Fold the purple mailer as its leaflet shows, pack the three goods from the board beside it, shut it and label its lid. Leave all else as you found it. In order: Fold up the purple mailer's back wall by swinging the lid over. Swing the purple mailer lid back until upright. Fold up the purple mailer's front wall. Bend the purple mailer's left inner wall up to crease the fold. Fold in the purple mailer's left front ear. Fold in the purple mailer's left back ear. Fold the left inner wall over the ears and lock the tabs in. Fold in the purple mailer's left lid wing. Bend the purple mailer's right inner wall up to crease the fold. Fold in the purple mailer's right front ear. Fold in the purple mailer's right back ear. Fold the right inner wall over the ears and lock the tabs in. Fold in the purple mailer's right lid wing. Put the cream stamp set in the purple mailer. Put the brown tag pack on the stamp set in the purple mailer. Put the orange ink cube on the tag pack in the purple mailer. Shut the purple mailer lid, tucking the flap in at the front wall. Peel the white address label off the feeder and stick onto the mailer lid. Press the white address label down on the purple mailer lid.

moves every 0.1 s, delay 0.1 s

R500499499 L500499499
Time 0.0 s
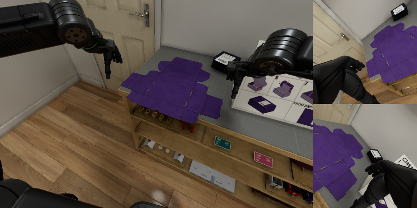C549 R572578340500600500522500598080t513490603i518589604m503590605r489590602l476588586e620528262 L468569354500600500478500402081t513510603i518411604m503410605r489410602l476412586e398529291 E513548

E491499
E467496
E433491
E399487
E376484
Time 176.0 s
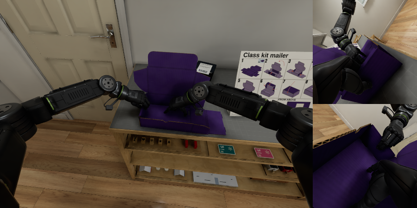C546 R529628357504599514402502520061t513490602i513591603m505536562r492533556l482532550e596569294 L491619359528593523404524516004t513469604i518453605m504452605r491461550l482465543e411571300 E506546

L500508500t502475488i499509496
L500511500t502475489m498509495
L500514500t502476489
L500516500t503477490m499509495
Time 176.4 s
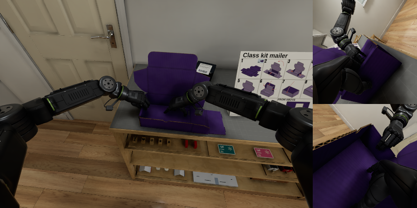C546 R529629358504599514402502520060t512490602i512591603m505536562r492533556l482532550e596569294 L490620360528593524404525516005t513469604i518452605m505452605r491461551l481465543e411572300 E506546

Ri501501499 Lt502478490
Ri502501499 Lt502478491i500509497
Ri502501499
hold
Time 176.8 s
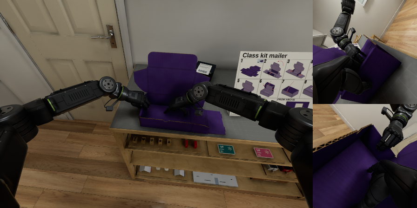C546 R529629358505599514402502520060t512490602i512591603m505536562r492533556l482532550e596570295 L490620360528593525404525516005t513469604i520452605m505452605r491461551l481465543e411573300 E506546

hold
Ri502501499
Ri503501499
Ri503501500
hold
L501515500
Ri502500500
Ri502499500
hold
hold
hold
Lt502479491i498508496r500501499
hold
hold
Ri503500500
hold
hold
hold
hold
hold
hold
hold
hold
hold
hold
hold
hold
hold
hold
hold
hold
hold
hold
hold
Ri502499500
hold
hold
Ri502500500
hold
hold
hold
hold
hold
hold
hold
hold
hold
hold
hold
hold
hold
hold
hold
hold
hold
hold
Ri502500499
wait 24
Ri502500500
hold
hold
hold
hold
hold
hold
hold
hold
hold
hold
hold
hold
Ri502499500
hold
hold
Ri502500500
hold
hold
R496513501 L495515501
R491513501 L490514501
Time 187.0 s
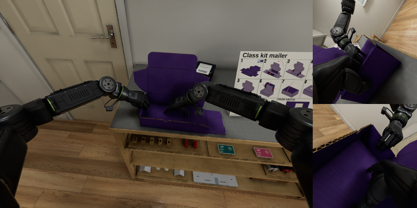C546 R529629358504599514402502520060t512491602i513591603m505536562r492533556l482532550e596569295 L490620360528593525404525516005t513469604i520452604m505452605r491461551l481465543e411573300 E506546

R486513502 L485514502
R482513502i502501499 L480514503e495501496
R478513503 L476513504
R476513503 L474513505
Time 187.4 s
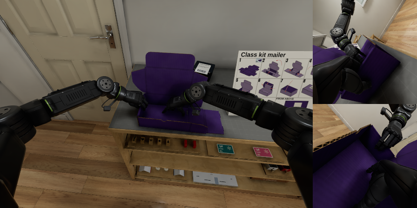C546 R525629359503599514402500520062t512488602i513589604m505536562r492533556l482532550e592570296 L487620360528593525404524517005t513467604i520451605m505450605r491460552l481465543e408573300 E506546

R477513503i502503498 L476513505
R479513503i502504498 L477513505
R480513503t504506501 L478512504
R481513503 L479512504
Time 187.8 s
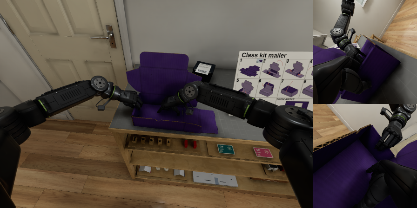C546 R519629360503599514402500520062t512488602i513589604m505536562r492533556l482532550e588571298 L481620361528593525404524517005t513467604i520451605m505450605r491460552l481465543e406572298 E506546

R485512503i503505498 L483512504
Rt505507502i503505498
Rt504507502i502505497
Ri502506497
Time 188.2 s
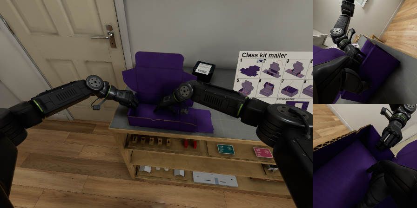C546 R515629360503599514402500520062t512488601i513589604m505536562r492533556l482532550e585571299 L476620362528593525404524517005t513467604i520451605m505450605r491460552l481465543e405572297 E506546

Rt504508502
Ri502506497
Ri502506497
Ri502506497
Ri502506497
Ri502506497
Ri502506497
Ri502506497
Ri502506497
Rt504508502i502506497
Ri502506497
hold
R497512500 L495512502
R498512500 L496512502 B500502500
